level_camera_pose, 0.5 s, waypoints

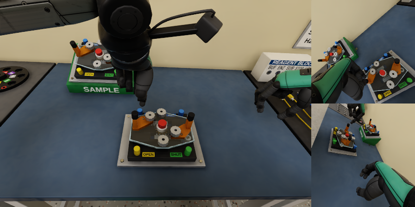R 320 271 277, -1 100 0, -82 -1 57, 33, tips 15 23 124, 23 71 125, 7 71 125, -10 40 66, -21 39 60. L -18 239 253, 1 98 -18, 2 -18 -98, 0, tips 21 -44 80, 16 -55 126, 6 -44 75, -10 -40 66, -23 -39 60. Base. Head -16 32. Camera 378, 4 69 73, 100 -6 0
R580568319499600500418499557033t500500500i500500500m500500500r500500500l500500500 L495560313501598482502482402000t500500500i500500500m500500500r500500500l500500500 B500500500 E500500

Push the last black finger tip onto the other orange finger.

Ri500499500 L523557313500598482502482402000i502509497 E499500
